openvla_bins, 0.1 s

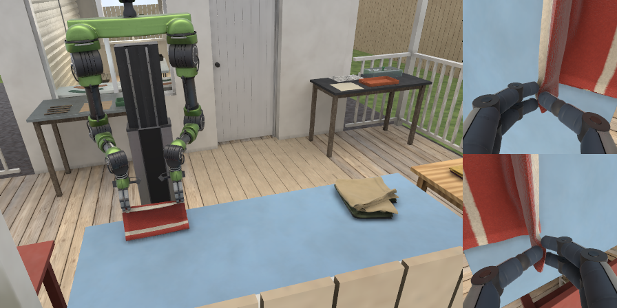R -491 250 1558, 14 99 -2, 19 -4 -98, 0, tips 0 -5 141, 12 10 146, -12 10 145. L -249 218 1603, 14 99 -2, -19 5 98, 0, tips 0 7 142, 12 -10 146, -12 -9 145. Base. Camera 1857, -4 -89 -45

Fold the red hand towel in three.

128 128 131 124 129 127 0 128 128 128 128 128 128 128 128 128 128 128 132 124 128 127 0 128 128 128 128 128 128 128 128 128 128 128 128
